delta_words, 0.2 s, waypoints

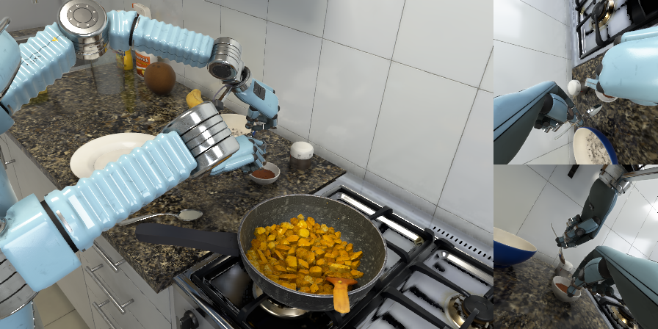R 40 603 936, 31 87 38, 79 -46 41, 5, tips 17 68 126, 16 110 127, 6 69 81, -9 63 72, -20 61 62. L 43 538 1022, -39 78 50, -92 -37 -13, 0, tips 18 -79 126, 17 -97 127, 7 -72 79, -9 -63 62, -21 -62 55. Camera 666, 3 54 84, 100 -5 0

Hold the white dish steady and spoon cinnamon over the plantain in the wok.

R down 1 tipaway 0 close 1t499500500i500500500m501500500r500500500l501500500 L right 50 down 4 near 1 tipaway 7 cw 12 tipleft 6t498497499i500504499m500501497r500499500l501501500
